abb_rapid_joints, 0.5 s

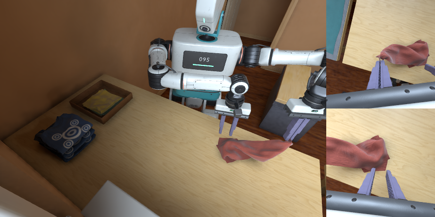R joints 96 -7 -86 81 -88 89 -82, 393 137 67, 6 8 -100, -16 -98 -8, 34. L joints 127 65 -111 105 -76 94 -139, 443 350 148, 10 1 -99, 7 -100 0, 2. Torso joints 207. Base. Camera 906 -67 690, -69 -12 -71, -17 98 0
T_ROB_R: MoveAbsJ [95.8,-7.3,-86.4,81.3,-87.9,89.3,-81.7], vmax, fine, tool0;
T_ROB_R: g_MoveTo 33.7;
T_ROB_L: MoveAbsJ [126.8,65.2,-110.8,104.6,-76.4,94.4,-138.5], vmax, fine, tool0;
T_ROB_L: g_MoveTo 2.1;
Set_torso [206.6];
Set_base [0.0,0.0,0.0];

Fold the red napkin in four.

T_ROB_R: MoveAbsJ [94.6,-7.7,-87.0,80.1,-88.8,87.6,-82.6], vmax, fine, tool0;
T_ROB_L: g_MoveTo 4.5;
